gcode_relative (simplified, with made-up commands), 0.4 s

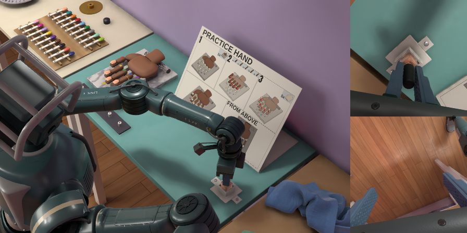R 57 -589 950, 0 0 -100, 0 100 0, 110. L 516 -125 840, 0 0 -100, 64 77 0, 18. Base. Camera 32 -912 2045, 27 65 -72, 91 -41 -3

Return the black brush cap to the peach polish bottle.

T2 G91 G1 X0.0 Y0.0 Z0.0 A0.0 B-0.1 C0.2 S28.4
